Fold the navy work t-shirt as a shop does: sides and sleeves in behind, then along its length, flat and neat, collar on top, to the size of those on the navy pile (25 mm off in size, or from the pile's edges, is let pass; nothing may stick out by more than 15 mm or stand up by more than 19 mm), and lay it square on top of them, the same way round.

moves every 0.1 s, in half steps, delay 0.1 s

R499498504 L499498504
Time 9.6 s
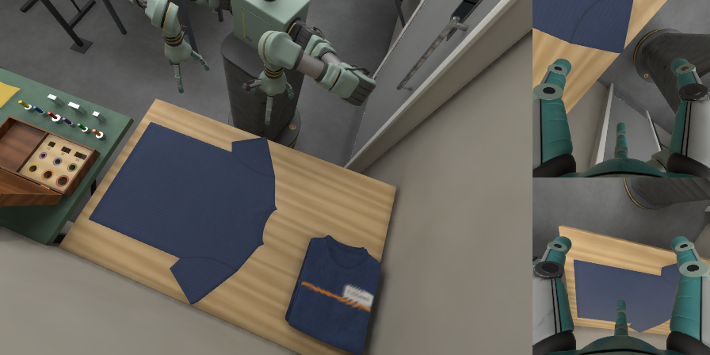C570 R440693423500600500578500437142t500418647i571541647m429541647e403650481 L522684385500600500422500562142t500582647i571459647m429459647e587650375

L503496499498498499500
L507496492497494501500
R501498503 L517494476492488504500
L529492459489480507500
L539490442485474507500
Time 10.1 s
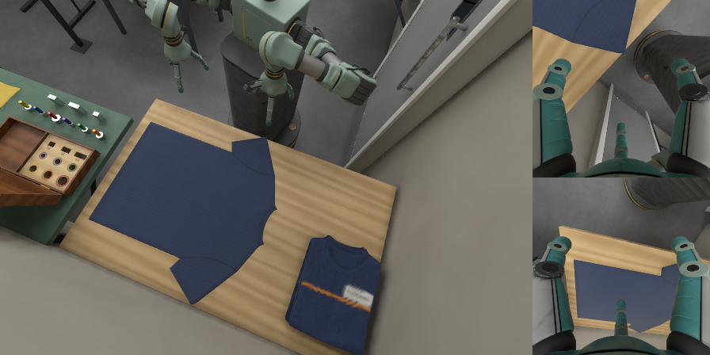C570 R440693424500600500578500437142t500418647i571541647m429541647e403650481 L524684381498600497418501558142t500582647i571459647m429459647e590650376

L548490430480468508500
L551488420478464509500
L552488417478462509500
R499498504 L552488417478460509500
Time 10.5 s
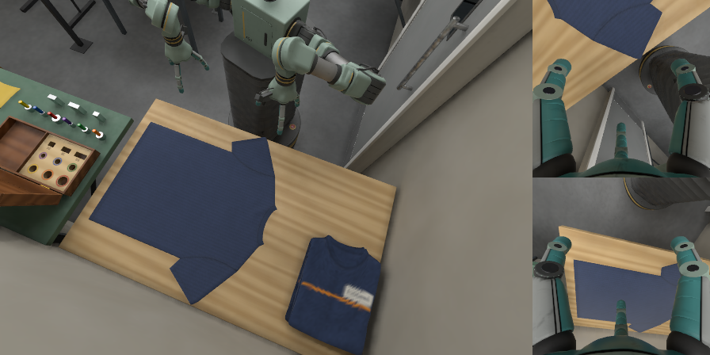C570 R440693423500600500578500437142t500418647i571541647m429541647e403650481 L532682368495599485409501541142t500582647i571459647m429459647e599652379

L554488417478460509500
L554488417478462509500
L554486417476462509500
L552488417476462509500
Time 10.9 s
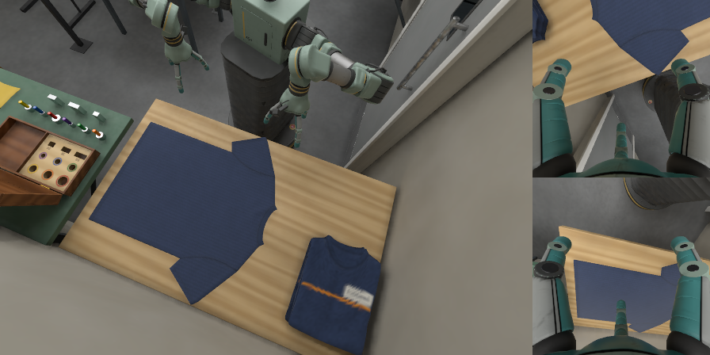C570 R440693424500600500578500437142t500418647i571541647m429541647e403650481 L541681353494596472402499519142t500582647i571459647m429459647e606655382

L552488417476462509500
L552488418478462509500
L552488418478462509500
L552488417475460510500
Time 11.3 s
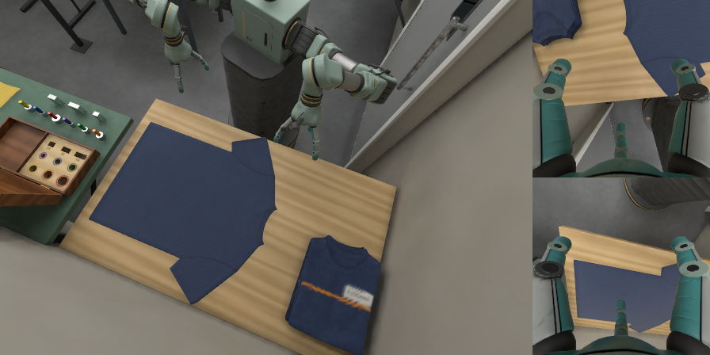C570 R440693424500600500578500437142t500418647i571541647m429541647e403650481 L550679338497591459400495497142t500582647i571459647m429459647e610658383

L552488417475460510500
L552488417476462509500
L552488418478462509500
L548488422478464509500
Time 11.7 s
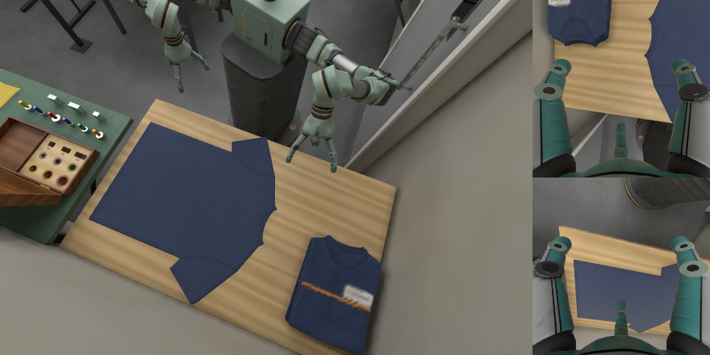C570 R440693424500600500578500437142t500418647i571541647m429541647e403650481 L557678325501586449403488478142t500582647i571459647m429459647e611661383

L544490428480466508500
L537490443483472507500
L526492461488480504500
L516492478
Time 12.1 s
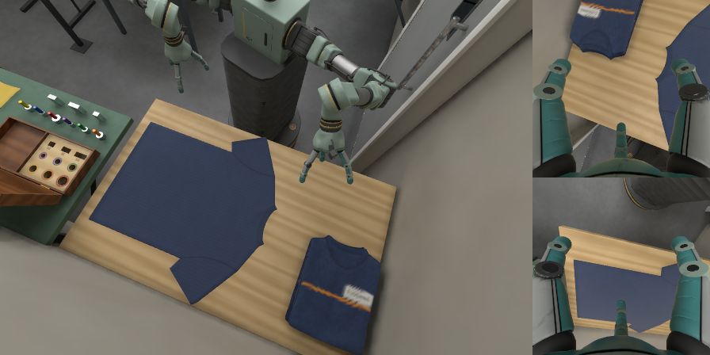C570 R440693423500600500578500437142t500418647i571541647m429541647e403650481 L565676311508580440410480461142t500582647i571459647m429459647e611662383

L507494492496496501500
hold
hold
hold
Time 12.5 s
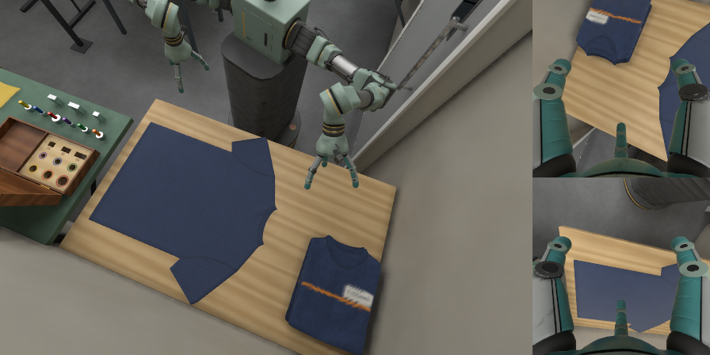C570 R440693424500600500578500437142t500418647i571541647m429541647e402650481 L566676310509579439411479460142t500582647i571459647m429459647e611663383

hold
hold
L500494506
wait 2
L498494506
hold
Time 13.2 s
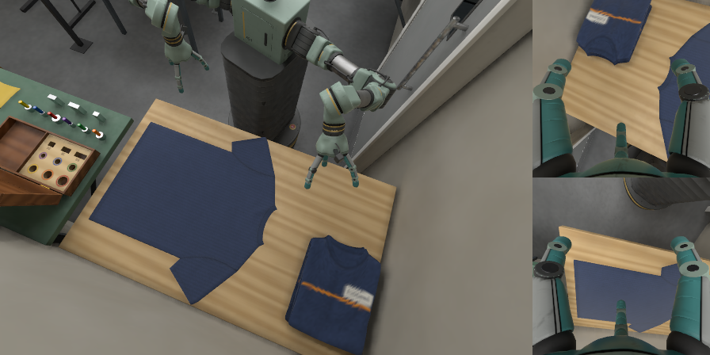C570 R440693424500600500578500437142t500418647i571541647m429541647e403650481 L566676310509579439411479460142t500582647i571459647m429459647e611663383

hold
hold
L502496494497500501500
L504498482495500502500
L507500462489502502500
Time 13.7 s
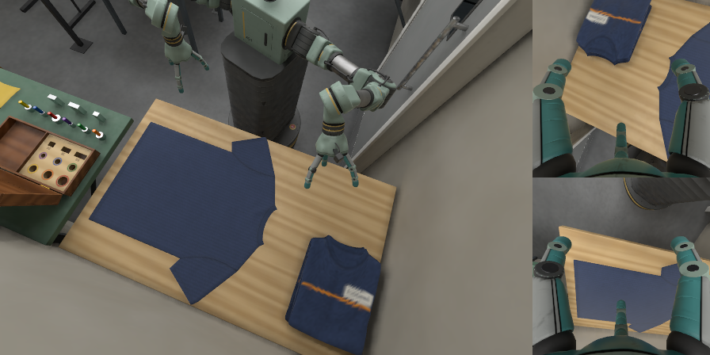C570 R440693424500600500578500437142t500418647i571541647m429541647e403650481 L566676310509578439411479460142t500582647i571459647m429459647e611663383

L510502442483504505500
L512504422477506505500
L515504408472508507500
L517504402470508507500
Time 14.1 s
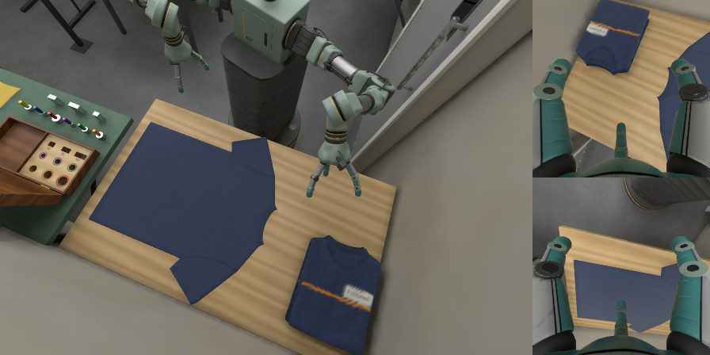C570 R440693423500600500578500437142t500418647i571541647m429541647e403650481 L568676297505571430411472465142t500582647i571459647m429459647e611666382

L516504400470510508500
L517502398470510508500
L516504400470510507500
L516502406470508507500
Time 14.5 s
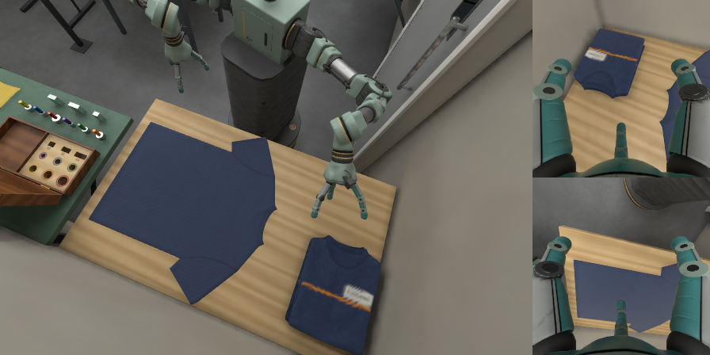C570 R440693424500600500578500437142t500418647i571541647m429541647e403650481 L570677281499561420411464474142t500582647i571459647m429459647e609670380

L512502417473506505500
L509500438479504505500
L506498460486504504500
L503496480
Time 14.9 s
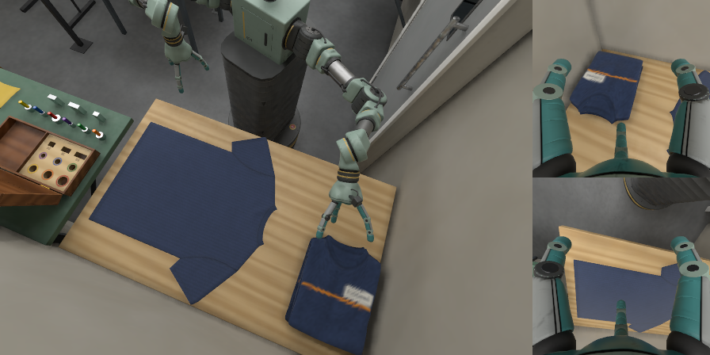C570 R440693423500600500578500437142t500418647i571541647m429541647e402650481 L572678267494549413411458482142t500582647i571459647m429459647e606672378

L500496494496502501500
hold
hold
hold
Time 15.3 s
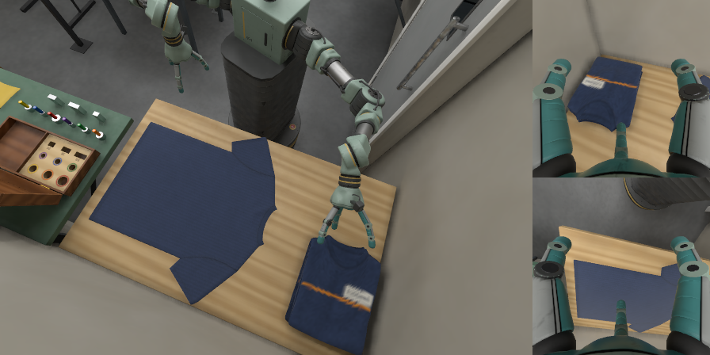C570 R440693424500600500578500437142t500418647i571541647m429541647e402650481 L572678265493547412411457484142t500582647i571459647m429459647e606673377

B500497504
L501496504 B502489517
B504478536
B506468552
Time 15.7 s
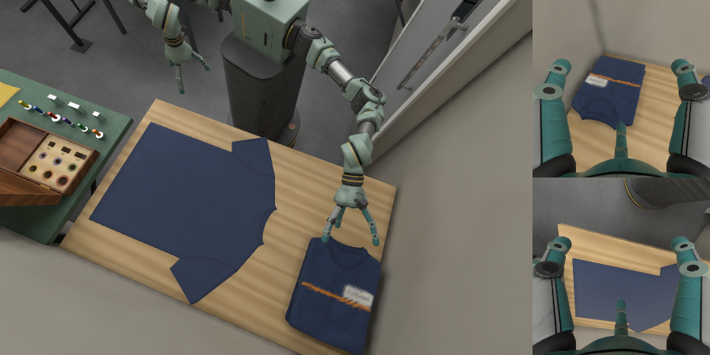C570 R440693420500600500582500443142t500418647i571541647m429541647e399650477 L584679271499547412412457478142t500582647i571459647m429459647e608673383

B507462562
B508460566
B507461563
B506467553
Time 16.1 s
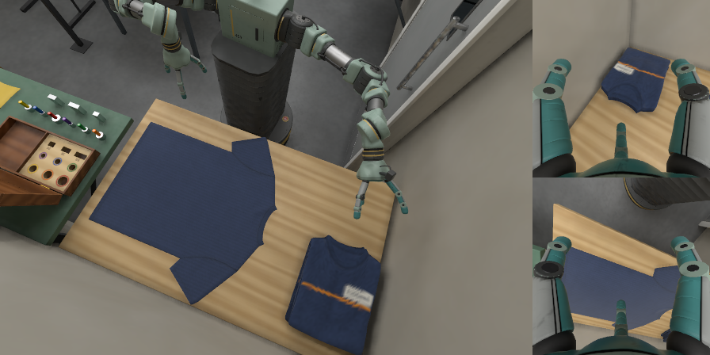C570 R440693415500600500590500457142t500418647i571541647m429541647e391650462 L605677291513547413417457464142t500582647i571459647m429459647e612673407

B504477538
B502489519
hold
hold
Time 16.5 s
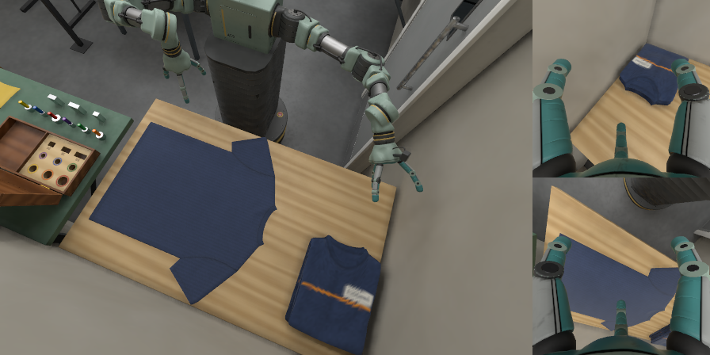C570 R441693412500600500593500463142t500418647i571541647m429541647e388650456 L614678299519547414420457459142t500582647i571459647m429459647e613673417

hold
hold
hold
hold
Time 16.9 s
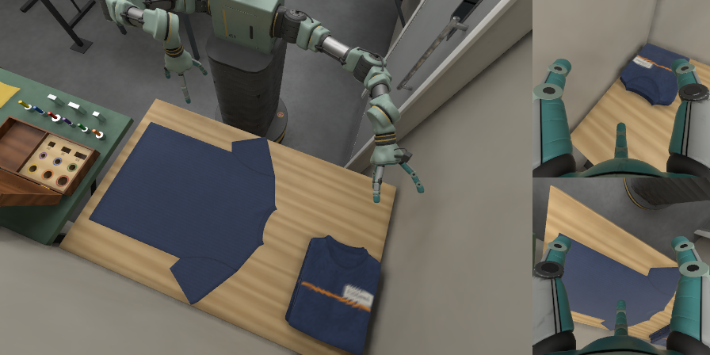C570 R441693412500600500593500463142t500418647i571541647m429541647e388650456 L614678299519547414420457459142t500582647i571459647m429459647e613673417

hold
hold
R496498501500498500500 L493496508502502501500i499500500
R487498500500496500500t500503500i498499500m502499500 L481496517504502499500t500497500i497502500m503502500
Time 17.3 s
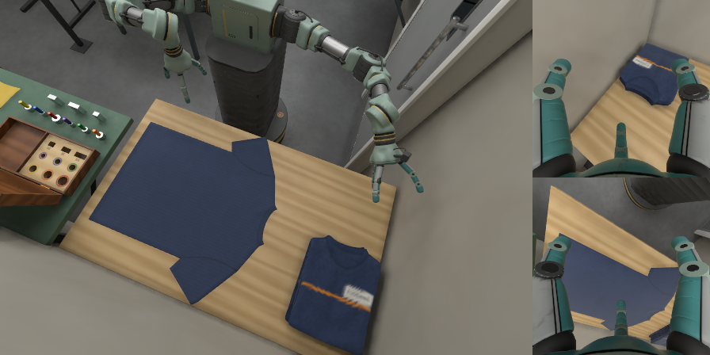C570 R441693412500600500593500463142t500418647i571541647m429541647e388650456 L614678300519548414420457459142t500582647i570459647m429459647e613673417

R476498496500490500500t500506502i492496503m508496503 L462494531508506496500t500493502i492505503m508505503
R467498493500486500500t500503500i498499500m502499500 L444496544512508496500t500497500i498501500m502501500
R455500489498480499500t500504499i497498499m503498499 L425498558518512496500t500497500i499500500m501500500
R448504486498474499500t500505501i493496502m507496502 L411504568523514495500t500493502i490506503m510506503
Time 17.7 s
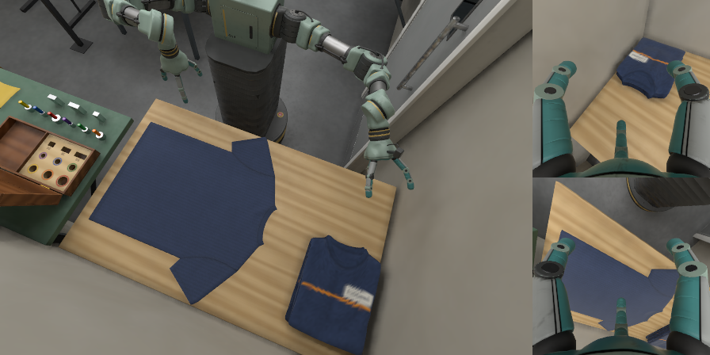C570 R436693410500600501595500470137t500423647i566538648m434538648e387650458 L606678305516552416417461460138t500577647i566461648m433461648e615672419

R442506484498470499500t500501499i500500499m500500499 L402508576525516494500t500499499i499500499m501500499
R438508483500468500500t500503500i498499499m502499499 L396512580528518493500t500494499i495503499m505503499
R440512483500468500500t500502499 L396516580530518493500t500498500i500500499m500500499
R440514483499470502500t500507500i495497499m505497499 L396520578530520493500t500489502i486508502m514508502
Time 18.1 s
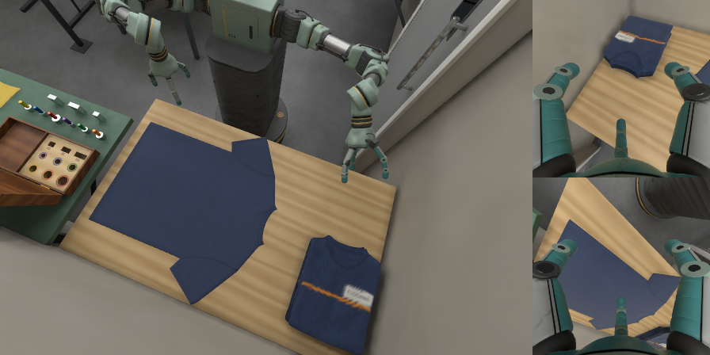C570 R426694407501600500599500487129t500427647i563536647m437536647e383650461 L590681318511564424412470463126t500571647i561464648m439464648e616670420

R444518485499470502500i498499501m502499501 L400524575530520493500t500497499i498501499m502501499
R444520485499470502500t500510501i486492502m514492502 L402530574530520493500t500492498i496502498m506504498
R448522486500468500500t500503500i496497500m504497500 L405532573530518493500t500494498i497502498m503502498
R448526486498468499500t500507500i492496499m508496499 L405536571530518493500t500497500i495503500m505503500
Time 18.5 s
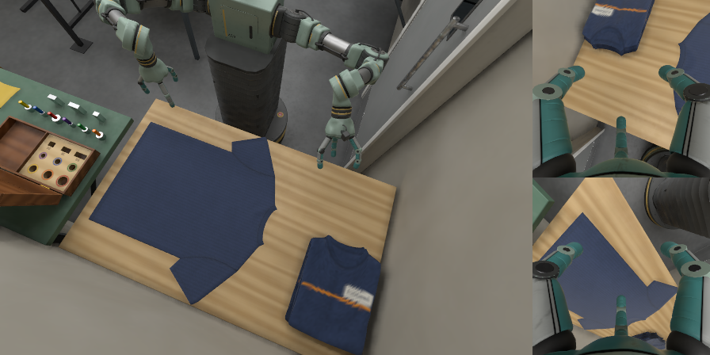C570 R416699404500600501600500508109t500436647i554531648m446531648e381651463 L571687332505576436407481469108t500562646i554469647m447469647e614668418

R450526487498468499500t500506499i495497498m505497498 L408538570530518493500t500487501i480512500m519511500e474478478
R451528487498468499500t500507499i496498499m504498499 L411540566530518493500t500498500i496503500m503502500
R454530486500468500500t500506500i497498500m503498500 L414542565530518493500t500492499i498501499m502501499
R458532487499468502500t500507500i496497500m504497500 L416546564530518493500t500500499i496502499m504502499
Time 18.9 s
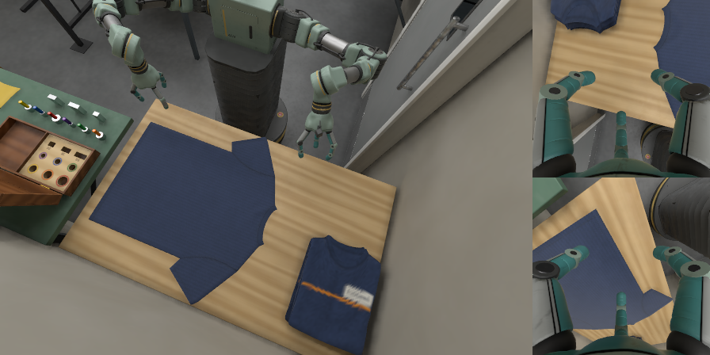C570 R409703402501600500597499524099t500443647i550529647m450529647e378654465 L558694342503585447404488476091t500556647i545474647m454474647e609665415

R457536489499470502500t500507500i496497500m504497500 L419550563530518493500t500489500i481511497m519511497
R459536490499470502500t500507500i493496500m507496500 L419550561529518495500t500498500i496502500m504502500
R459538490500470500500t500507500i496498500m504498500 L422550560527518495500t500491500i498501500m502501500
R463538491498468499500t500506500i493496500m507496500 L423552558527518495500t500493499i494503499m506503499
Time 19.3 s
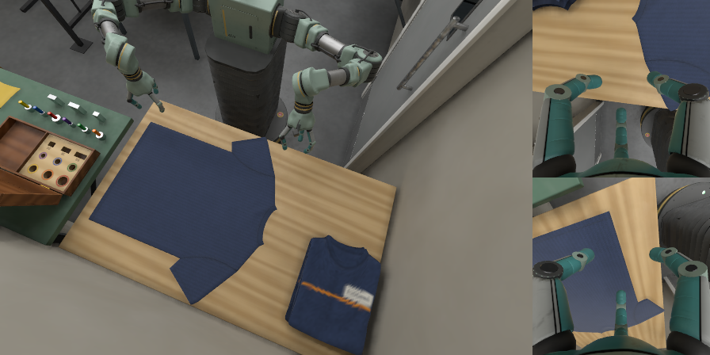C570 R402709399500600500591500541084t500451647i544525647m456525647e377657465 L545703353502592462401495485075t500550647i537478646m463478646e603664409

R465542492498468499500i496498500m504498500 L425554557528518493500t500497500i498501500m502502500
R467542493498468499500t500505500i493496500m507496500 L428556555530518493500t500495500i496503500m504502500
R467544491500468500500t500505500 L430558554529518495500t500496501i499501501m501501501
R468546493500470500500t500505500i493496500m507496500 L433560553527516497500t500491500i497502500m504502500
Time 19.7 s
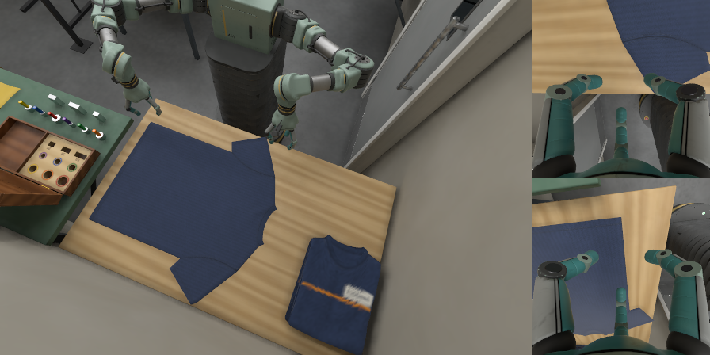C570 R395718397500600500581500559069t500458647i537521647m463521647e375661465 L531714363502598479400502496062t500541647i533481646m467481646e595665403

R473552493499470502500t500505500 L434568549523514500500t500495500i496502500m504502500
R474560495499470502500t500505500i493496500m507496500 L439576547521512501500t500495500i496502500m504502500
R476570496500472500500t500505500 L442586544520510503500t500495500i496502500m504502500
R479578495500472500500t500505500i495498500m505498500 L448590541518510502500t500495500i496502500m504502500
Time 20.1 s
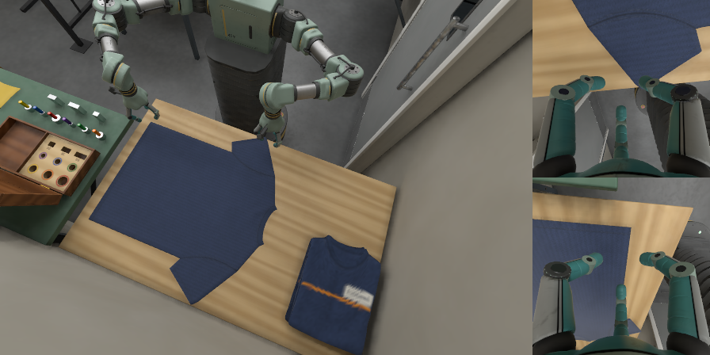C570 R391729396500600500569500572055t500464647i531517647m469517647e374666465 L521728371501600492400502503051t500534647i528483646m472483646e588670398

R482576496498476499500t500505500i495498500m505498500 L456584535516508503500t500495500i497502500m503502500
R488566498498480499500t500505500i495497500m505497500 L464570530512506502500t500495499i495503499m505503499
R491546501498486499500t500503499i497498499m503498499 L476550521510504501500t500487496i484509494m516509494
R496530501t500510497i488493496m512493496 L484532516506504502500t500497499i496502499m504502499
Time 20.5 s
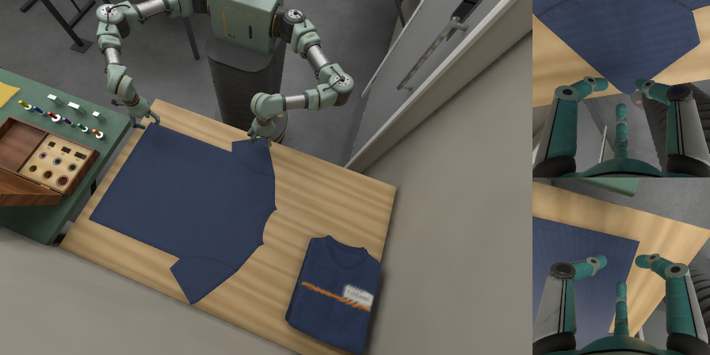C570 R389739395500600500561500579045t500469647i526515647m474515647e373673464 L515739375501600498400501507037t500528646i523487645m477487645e583678395

R497514501499494502500t500502500i499499500m501499500 L492516510t500491497i489506496m511506496
Rt500505499i493496498m507496498 L496506505t500505502i508496503m492496503
Rt500497502i505502502m495502502 Li507496503
R501498503500500500500t500498501
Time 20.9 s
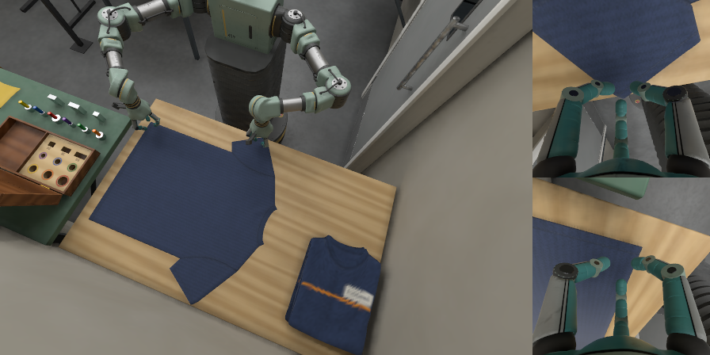C570 R388741395500600500559500581033t500474646i521512645m479512645e373674464 L514741376500600500400500508034t500526645i521488645m479488645e582679395

Lt500503501
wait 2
Rm500501500
R502496505 L504498501
R502494505
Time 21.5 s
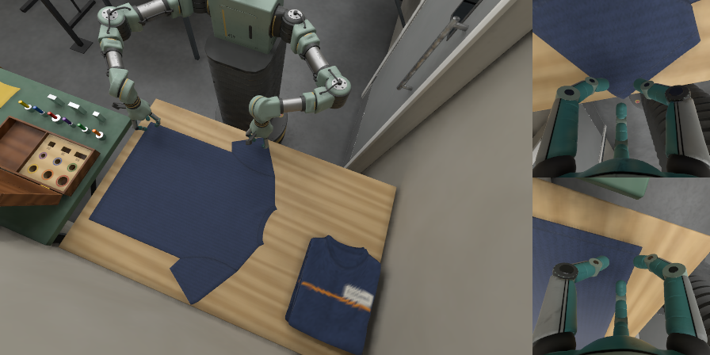C570 R389741395500600500559500581041t500471647i525514647m475514647e373674464 L514741376500600500400500508042t500529646i525486647m475486646e582679395

hold
hold
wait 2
R499502502 L499500502
R499508502 L499506502
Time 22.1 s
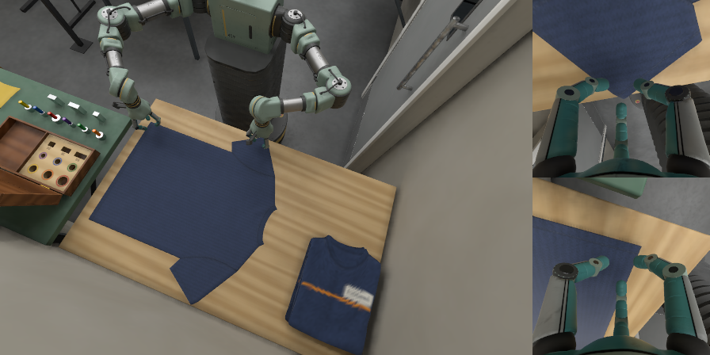C570 R389741395500600500559500581041t500471647i525514647m475515647e373674464 L514741376500600500400500508042t500529646i525486647m475486646e583679395

R499518504 L499516502
R501526504 L499526502
R501532504 L499530502
R499534504 L497530501
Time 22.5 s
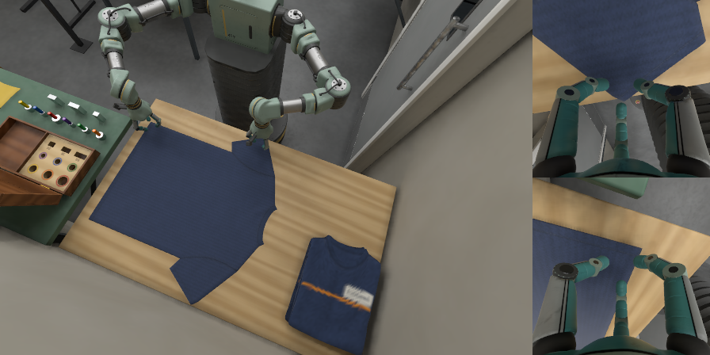C570 R388744396500600500559500580041t500471647i525514647m475515647e373677464 L514744376500600500400500508042t500529646i525486647m475486646e582682395

R499528504 L499524502
R499520504 L499518502
L499508502500500500500
hold
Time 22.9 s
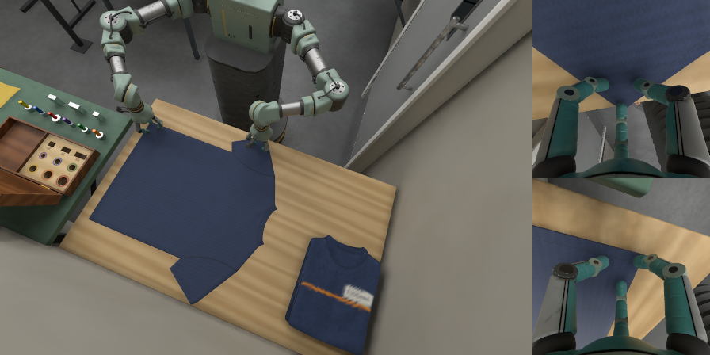C570 R388749396500600500559500581041t500471647i525514647m475515647e373679464 L514749376500600500400500508042t500529646i525486647m475486646e582684394

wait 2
R501500503 L501500503
R501502503 L502504501
R501504503
Ri500501500
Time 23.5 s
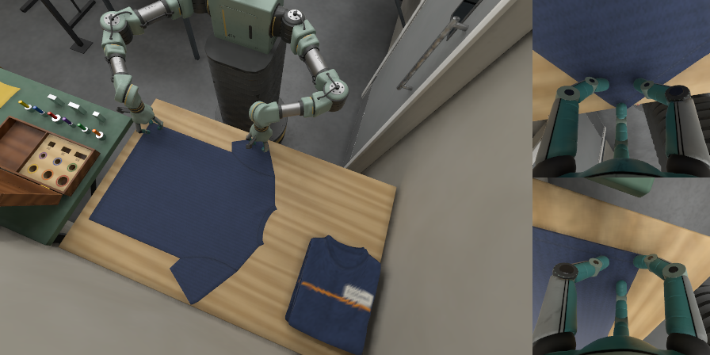C570 R388749396500600500559500580041t500471647i525514647m475515646e373679464 L514750376500600500400500508041t500529646i525486646m475486646e582684394

hold
Li501500500
hold
Lm500499501
hold
Rt500499500 L499502502i502499501
R501506503 L499504502t500500501
L499506502
Ri500502501m499500501
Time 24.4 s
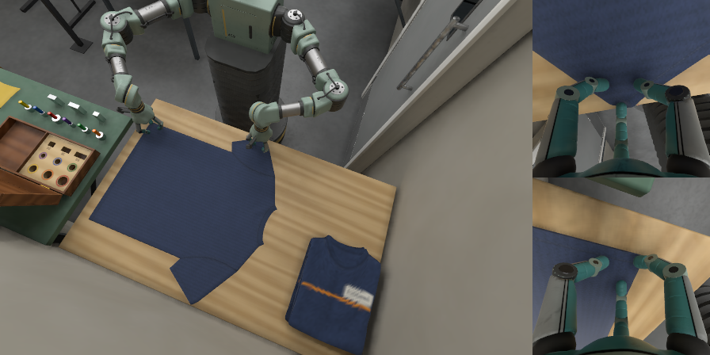C570 R388750396500600500559500580041t500471646i525514646m475514646e373680464 L514750376500600500400500508041t500528647i525485646m476486646e582684394

L501506503m498499501
Lt500501500
Lm498499501
Li502500501
Lt500502500
Lm497499501
hold
R499504502 L501504503m497498501
R499502502t500502500i498500500m501499500 L501502503t500499501i500501501m500500501
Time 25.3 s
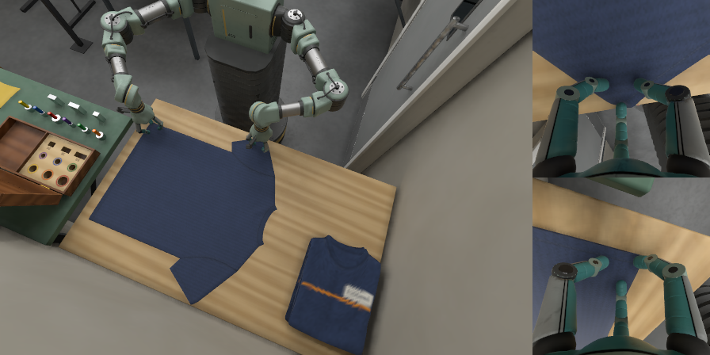C570 R388749396500600500559500581041t500471646i525514647m475515647e373680464 L514750376500600500400500508041t500529646i525486646m476486646e582684394

Rt500506498i492495497m508495497 Lt500494498i492505497m508505497
R501502503t500515495i480489491m520488491 Lt500484494i480512491m520511491
Rt500522490i472484484m528484484 Lt500477490i472516484m528516484
Rt500517493i480488489m520488489 Lt500484494i481511490m519511490
Rt500506499i493496498m507496498 Lt500495499i494503498m506503498
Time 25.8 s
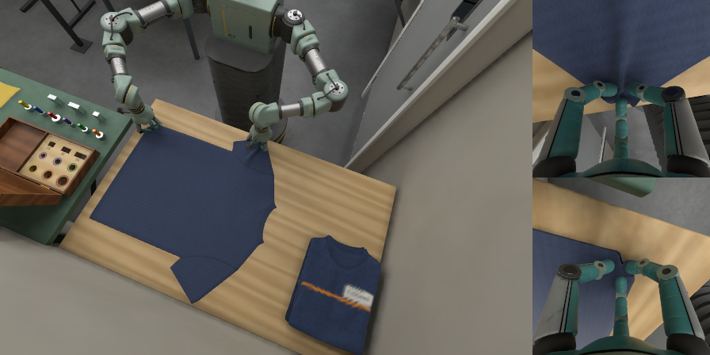C570 R388750396500600500559500581002t500489639i508503639m492502638e373680464 L514750376500600500400500508003t500511640i508497639m492497639e582684394

Rt500498503i499501502m501502502 Lt500502503i499499502m501499502
Rt500496504i500502503m499503503 L499496502t500503503i500498503m499498503
Rt500495503i502503503m498504503 Lt500504503i502497503m498497503
Rt500494502i507505503m493506504 Lt500506503i506495504m493495504
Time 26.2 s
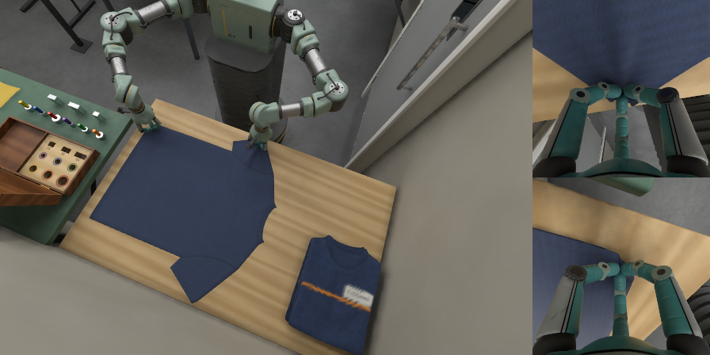C570 R388750396500600500559500580006t500486643i509504642m491504642e373680464 L514750376500600500400500508008t500514643i509495642m491495642e582684394

Rt500492502i510507504m490507505 Lt500508503i510494504m490494504
Rt500492503i510506504m490506504 Lt500508502i509494503m490494503
Rt500492503 Lt500507502i508495502m493496502
Rt500498502i502501502m497502502 Lt500502502i503498502m498499502
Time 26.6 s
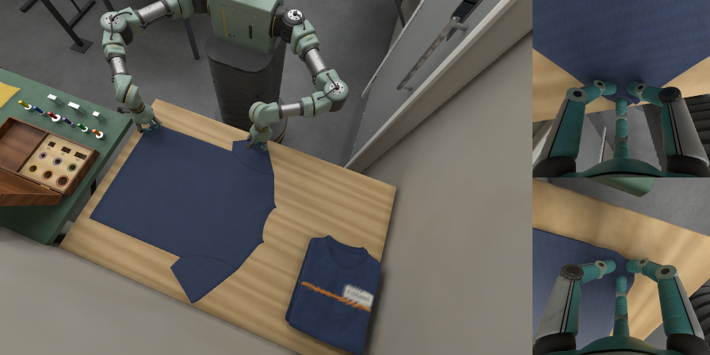C570 R388750396500600500559500580023t500480645i517510645m484509645e373680464 L514750376500600500400500508024t500521646i517490646m483490645e582684394

Rt500503499i496498498m505497498 Lt500496499i495503498m505503498
Rt500510496i487493494m514492494 Lt500488495i484509493m515509493
Rt500515493i481489489m520489489 Lt500481491i476514486m523513486
Rt500511495i486492492m514492492 Lt500487494i484509491m516509491
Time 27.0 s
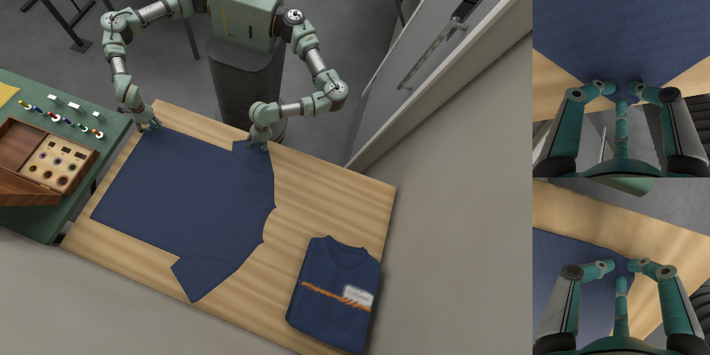C570 R388750396500600500559500580005t500487643i509505642m492504642e373680464 L514750376500600500400500508003t500511642i508497641m492496641e582684394

Rt500507497i491495495m509495495 Li490505495m510505495
Rt500507497i486494492m513495493 Lt500493497i489505494m511505494
Rt500508497i485493491m514495492 Lt500491496i487506492m513506493
Rt500514492i477489483m522491484 Lt500483491i478511484m522511484
